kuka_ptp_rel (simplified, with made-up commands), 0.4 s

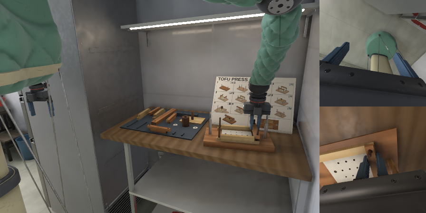R joints 34 79 -71 78 87 -50 1, 569 -815 868, 4 0 -100, -4 -100 0, 17. L joints 24 61 -70 139 41 -86 74, 366 228 965, 0 0 -100, 0 -100 0, 110. Torso joints 944. Base. Camera -425 -631 1265, 92 27 -28, 26 -96 -5

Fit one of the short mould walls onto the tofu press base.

R: PTP_REL {A1 0.22, A2 -0.66, A3 -0.07, A4 -0.80, A5 -0.19, A6 -1.44, A7 -0.14}
R: GRIP(0.3)
L: PTP_REL {A1 0.02, A2 -0.04, A3 0.00, A4 -0.01, A5 0.01, A6 -0.05, A7 0.01}
